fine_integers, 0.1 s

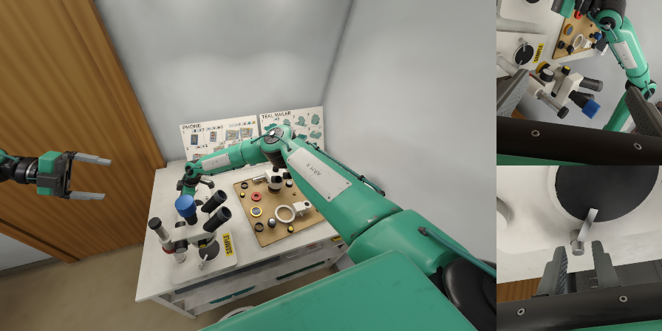R 667 135 48, 1 51 -86, -100 2 0, 28. L 585 291 326, -3 -87 -50, 25 -49 83, 110. Base. Camera 136 -22 694, 70 -22 -68, -30 -95 0
66730,13529,4848,-18937,19375,5265,2835,58483,29130,32646,20840,2484,-1842,11000,0,0,0

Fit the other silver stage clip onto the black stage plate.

66748,12743,6120,-18937,19376,5259,2835,58486,29152,32641,20847,2486,-1841,11000,1,-12,2
